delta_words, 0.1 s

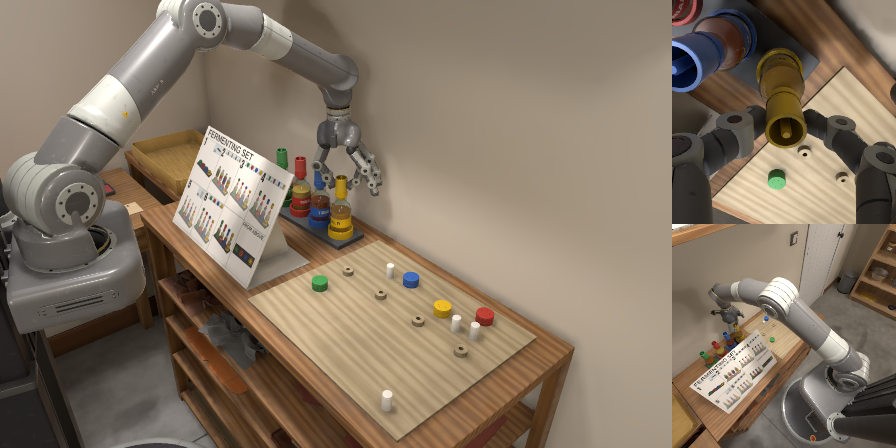R 16 617 1277, 4 100 0, 97 -4 -23, 24, tips 0 -24 174, 30 94 176, 0 23 177, -30 95 176. Base. Camera 796, 0 50 86, 100 -1 0

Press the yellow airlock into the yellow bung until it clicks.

R down 1 near 1 tipnear 1 close 15t500515495i500500500m500476491r500500500 B500500500
